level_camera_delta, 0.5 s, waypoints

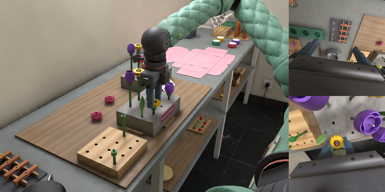R 35 446 798, 0 100 0, 51 0 86, 41. L -425 285 549, 0 100 0, 58 0 82, 110. Camera 565, 0 47 88, 100 0 0

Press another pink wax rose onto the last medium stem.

R499501500500500500515 L500500500500500500500
